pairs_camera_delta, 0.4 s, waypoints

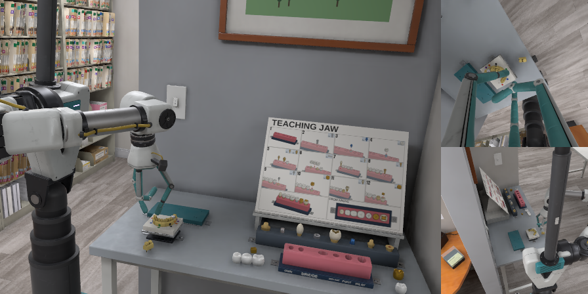R -192 175 1054, 0 91 41, -98 8 -20, 39, tips 0 -20 199, -35 -20 145, -15 9 200. Camera 579, 6 -96 -28

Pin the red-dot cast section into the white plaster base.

position x=-5 y=+58 z=-18 rotation rx=-1.0 ry=+22.2 rz=+6.8 grip=-1 thumb thumb_x=+0 thumb_y=+0 thumb_z=+0 index index_x=+0 index_y=+0 index_z=+0 middle middle_x=+0 middle_y=+0 middle_z=+0
